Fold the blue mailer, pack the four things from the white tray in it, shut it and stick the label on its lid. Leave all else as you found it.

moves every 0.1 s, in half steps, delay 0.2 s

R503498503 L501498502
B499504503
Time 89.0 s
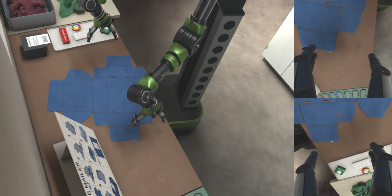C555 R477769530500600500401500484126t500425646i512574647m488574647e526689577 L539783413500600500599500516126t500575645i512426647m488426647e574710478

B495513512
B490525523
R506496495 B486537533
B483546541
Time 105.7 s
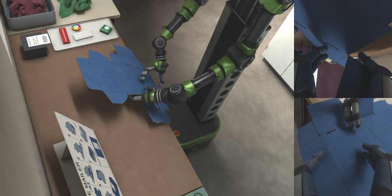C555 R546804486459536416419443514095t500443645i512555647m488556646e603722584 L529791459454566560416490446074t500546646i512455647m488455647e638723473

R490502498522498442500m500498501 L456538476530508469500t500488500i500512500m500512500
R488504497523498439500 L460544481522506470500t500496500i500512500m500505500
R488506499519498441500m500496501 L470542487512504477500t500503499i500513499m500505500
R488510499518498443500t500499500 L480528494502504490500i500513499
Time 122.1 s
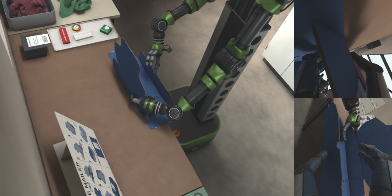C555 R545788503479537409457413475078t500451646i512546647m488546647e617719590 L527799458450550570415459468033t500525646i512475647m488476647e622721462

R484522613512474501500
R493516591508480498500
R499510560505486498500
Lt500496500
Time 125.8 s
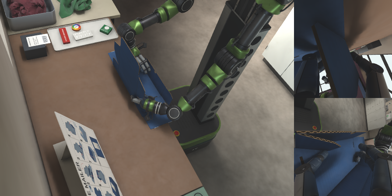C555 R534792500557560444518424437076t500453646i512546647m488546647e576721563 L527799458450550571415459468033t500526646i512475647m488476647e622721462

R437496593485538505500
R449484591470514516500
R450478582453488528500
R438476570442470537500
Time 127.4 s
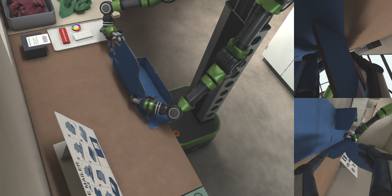C555 R500786528548530418540409490076t500453645i512546647m488546647e558716574 L527799458450550570414459468033t500526645i512475647m488476647e622721462

R446516474481472535500t500503500i500498500m500498500
R466516459483476530500t500511498i500491499m500491499
R499518435t500503500i500498500m500498500
R535516431499498507500t500510499i500491499m500491499
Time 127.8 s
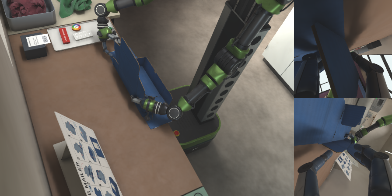C555 R493788525554531421555416505054t500465645i512535647m488536647e547711573 L527799458450550570414459468033t500526645i512475647m488476647e622721462

R559508456507510497500t500497501i500500501m500500501 Li500483503
R577500485513522490500i500501500m500501500
R588494499514528483500
R592494489513530476500t500497501
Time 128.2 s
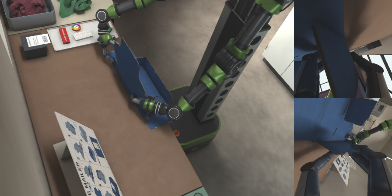C555 R497790516554532422558419506042t500471645i512530646m488530647e548711569 L527799458450550571414459468033t500526645i512475647m488476647e623721462

R589496464510530473500
R574496435509532472500
R554498416507534473500
R526498402504542470500
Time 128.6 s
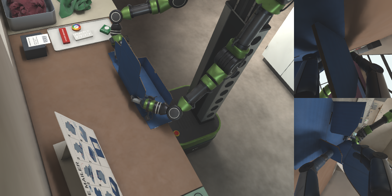C555 R511789513544533416548412491049t500466646i512532646m488532647e571720571 L527799459450550570414459468033t500525645i512476647m488476647e622721462

R495500399497550464500t500501499
R478500413494548468500
R477500445494534478500t500502499
R487488477496520486500
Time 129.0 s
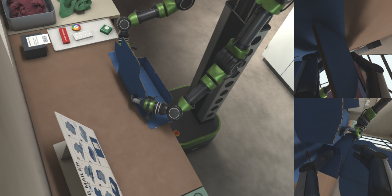C555 R515789498528528408528406480049t500466646i512532646m488532647e579722570 L527799458450550570415459468033t500525645i512476647m488476647e622721462

R500466500496514491500t500501500
R511442519496516486500
R521424537494518483500
R518430564493518479500
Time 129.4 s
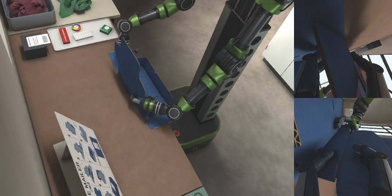C555 R513786494518523404517404480048t500467645i512532646m488532647e579722570 L527799458450550571414459468033t500526645i512476647m488476647e622721462

R505454597492512482500
R489480630492506482500
R478498658492500482500
R492514655490496478500
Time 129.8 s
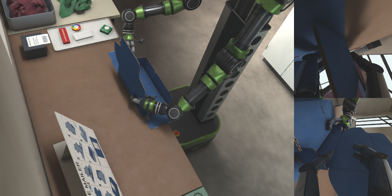C555 R515775505511519402505402482047t500468645i512532646m488532647e589723574 L527799458450550570415459468033t500526645i512476647m488476647e622721462

R527528631488494473500t500499500
R576544589486492465500
R615554551485492458500
R637552501491496456500
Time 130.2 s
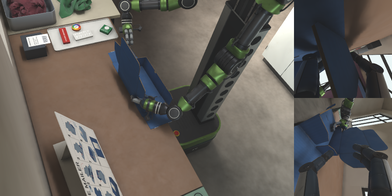C555 R515778528514512402492401487048t500467645i512532646m488532647e586723575 L527799458450550570414459468033t500526645i512476647m488476647e622721462

R639540452501500458500
R608530420516508468500
R557532417534516478500
R510526425536520488500
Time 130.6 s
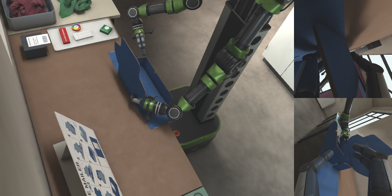C555 R536785528517504402469405491048t500467645i512532646m488532647e593723575 L527799458450550570414459468033t500526645i512476647m488476647e622721462

R482512436526518495500
R477498449
R482492466 Li500482503
hold
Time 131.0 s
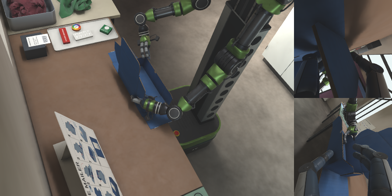C555 R539789516509520402461410479048t500467645i512532646m488532647e603723576 L527799458450550570415459468033t500526645i512476647m488476647e622721462

R496498491500502500500
R499500498t500501500
R501502502t500501501
R502504519498502501500t500502501
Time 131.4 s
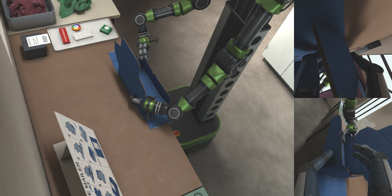C555 R537788514507520402461411478049t500466645i512532646m488532647e603723576 L527799458450550570415459468033t500526645i512476647m488476647e622721462

R506508546496504502500
R502516576495506502500t500501500
R493522596493508503500
R473534609493508503500t500499499
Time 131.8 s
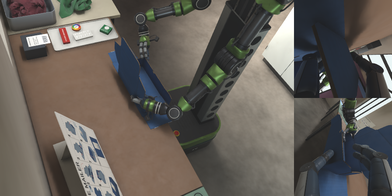C555 R538788518505519402461410480047t500468646i512532646m488532647e604723576 L527799458450550570415459468033t500526645i512476647m488476647e622721462

R451548624493510503500
R434560629493510503500t500499500
R429562625495508504500
R442552599497506503500
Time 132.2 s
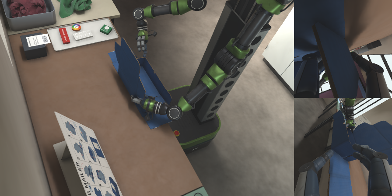C555 R533794536500515401462409486048t500467645i512532646m488532647e600723574 L527799458450550570415459468033t500526645i512476647m488476647e622721462

R464532560
hold
hold
hold
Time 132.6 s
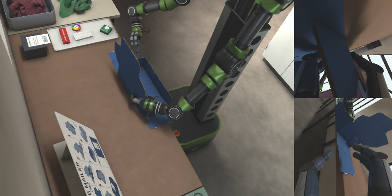C555 R525802551496512401463408490048t500467646i512532646m488532647e581722580 L527799458450550570414459468033t500526645i512476647m488476647e622721462

hold
R485508487498506492500
R469516475498512486500
R456518465496516477500
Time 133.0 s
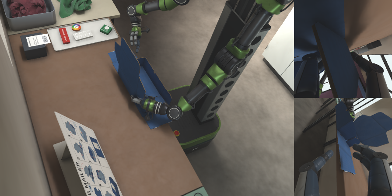C555 R524802552496513401463408490048t500467646i512532646m488532647e580722581 L527799458450550570415459468033t500526645i512476647m488476647e622721462

R451512465495520476500
R454478471496524471500
R460440479497526469500
R467410480498526466500
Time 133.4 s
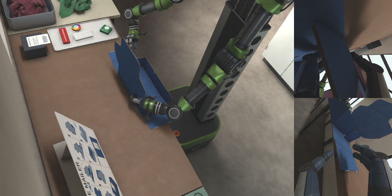C555 R518804547489511401452412496048t500467646i512532646m488532647e572720582 L527799458450550570414459468033t500526645i512476647m488476647e622721462

R469396475496528462500
R469396457494528459500
R470404439494526452500t500502499
R475420421492524444500
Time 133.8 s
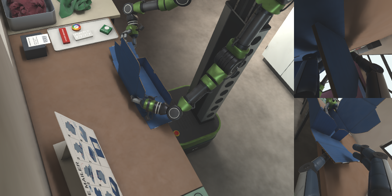C555 R511791543476513404436424505050t500466646i512532646m488532647e581722579 L527799458450550570415459468033t500526645i512476647m488476647e622721462

R477436407492524435500t500503499
R483452396493522426500t500502500
R490464392492522420500
R498478404491526418500
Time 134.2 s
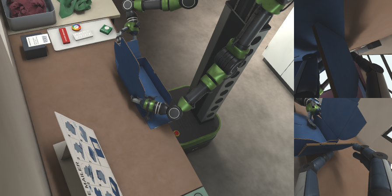C555 R507778531468520407417447518048t500468645i512532646m488532647e588723576 L527799458450550570414459468033t500526645i512476647m488476647e622721462

R505490421493532422500
R509504439496540423500t500499501
R511514451497546427500t500498501
R510522460498552428500
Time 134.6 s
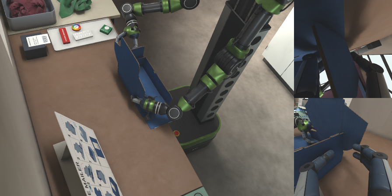C555 R506775516465531412406488533046t500469645i512532646m488532647e588723575 L527799458450550570414459468033t500526645i512476647m488476647e622721462

R513526466499554430500
R515526471501556429500t500497500
R517526475502556428500
R519524478506554431500t500496500
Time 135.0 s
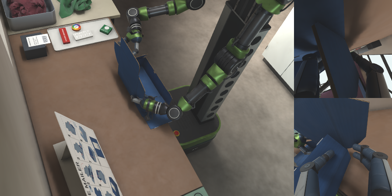C555 R508778510457547423422524558046t500469645i512532646m488532647e595723575 L527799458450550570414459468033t500526645i512476647m488476647e622721462

R517520484506546440500t500496501
R513514490505532458500t500496501
Rt500496501
hold
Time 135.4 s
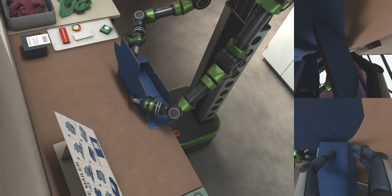C555 R511782508458565437455546577048t500468645i512532646m488532647e603723577 L527799458450550570415459468033t500526645i512476647m488476647e622721462

hold
hold
hold
R501518493506500504500t500505500i500495500m500495500 Lt500495499
R502532490511500506500
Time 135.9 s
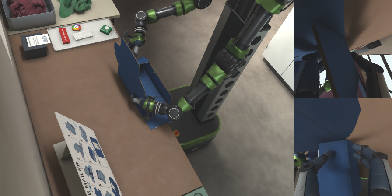C555 R511782507459568439462548579049t500466646i512532646m488532647e604723578 L527799458450550570415459468033t500526645i512476647m488476647e622721462

R503548488517500508500m500495500
R502554490520500511500t500506499i500496500m500495500
R502558495521500512500t500506499i500496500m500495500
R500560500523502516500t500503499i500496500m500495500
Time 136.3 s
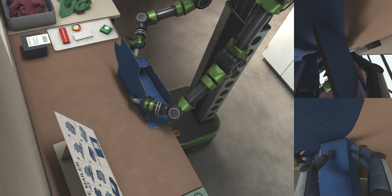C555 R512787506457570443460542582042t500469646i512527646m488527647e604723578 L527799458450550570415459468033t500526646i512476647m488476647e622721462

R500556500531502523500t500499500i500496500m500495500
R502552499538502531500t500499500i500496500m500501500
R503540497542502534500i500496500m500502500
R501528497541502532500t500501500i500496500
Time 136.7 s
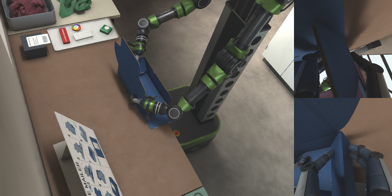C555 R512795506451572451458530586036t500470645i512523646m488523647e603723579 L527799458450550570415459468033t500526646i512476647m488476647e622721462

R500514500529502524500t500501500i500496500
R497506503514500516500t500501500i500496500
R496502506498500505500t500501500i500496500
R496500506490500498500t500501500i500496500
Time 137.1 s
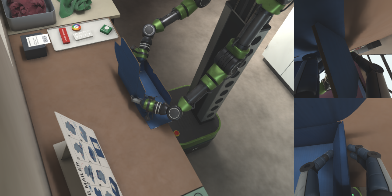C555 R512800506437571468456501590036t500469645i512518646m488524647e604723581 L527799458450550570415459468033t500526646i512476647m488476647e622721462

R496498506484500494500t500501500i500496500
R496496506479500492500t500501500i500496500
R497494503479500492500t500501500i500496500
R496494502481500493500i500496500
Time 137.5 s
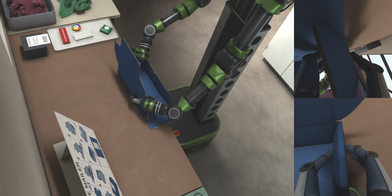C555 R512800507437570466456504590035t500467646i512514646m488524647e605723581 L527799458450550570415459468033t500526646i512476647m488476647e622721462

Ri500496500
R496498500493500499500t500507498i500497499m500496499
Rt500517496i500491496m500489497
R498500501t500526491i500484491m500482494
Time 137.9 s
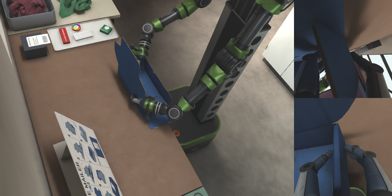C555 R512799508440569459457515589034t500467646i512511647m488524647e605723580 L527799458450550570415459468033t500526646i512476647m488476647e622721462

Rt500524491i500482490m500484494
Rt500522492i500478490m500487496
Ri500478490
hold
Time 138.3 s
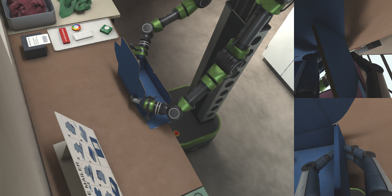C555 R511799508440568458457516589019t500475644i512509646m488512643e605723580 L527799458450550571415459468033t500526646i512476647m488476647e622721462

R500502500505500502500t500516495i500485493m500494498
R501506497516498506500t500512497i500488495m500498499
R503510497526498513500t500509498i500490496m500499500
R502514495533498515500t500507499i500491497m500501501
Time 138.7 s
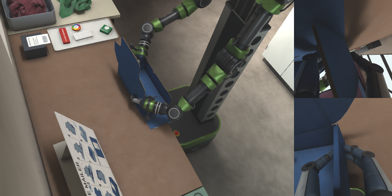C555 R511799508439568459457516589018t500475644i512508646m488511644e605723580 L527799458450550570415459468033t500526646i512476647m488476647e622721462

R503518497536500516500t500505500i500491497m500502501
R501520497533500515500t500504500i500492497
R501518497525500511500t500504500m500502501
R499516498516500506500t500504500m500502501
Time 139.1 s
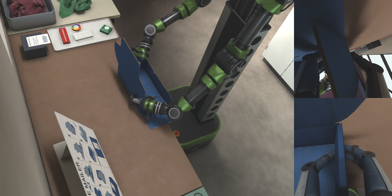C555 R512800508434569469456499590021t500474645i512511647m488513644e605722582 L527799458450550570415459468033t500526646i512476647m488476647e622721462

Ri500491497
Rt500504499m500502500
Ri500491497 Li500481502
hold
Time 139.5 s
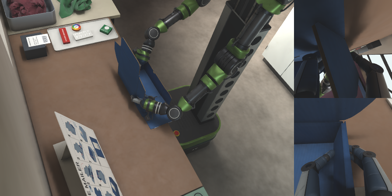C555 R512800507431568476457488589025t500472645i512512647m488515645e604722582 L527799458450550570415459468033t500526646i512476647m488476647e622721462

R500514500502498499500t500507498i500488495m500499499
R498512501494498496500t500516496i500482492m500492497
R498508501485498491500t500524492i500475488m500486495
R499506503477500488500
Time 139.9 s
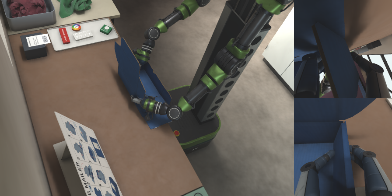C555 R512800507431568476457488589025t500472645i512512647m488515645e604722582 L527799459450550570415459468033t500526646i512476646m488476647e622721462

R497502503472500486500t500523492i500474487
R497500503469498486500m500490496
R497498503467496486500 Li500481503
R497498503473496488500
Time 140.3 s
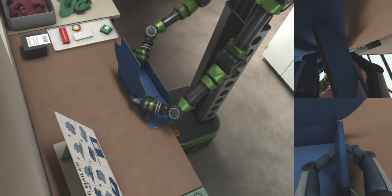C555 R512800508435570469458501591019t500475645i512510647m488511644e605722582 L527799458450550570415459468033t500526646i512475646m488476647e622721462

R498496501477496493500t500518493m500489495 Li500482503
Rt500517494i500476488m500487495
Rt500512496i500477488m500488495
Lt500496499
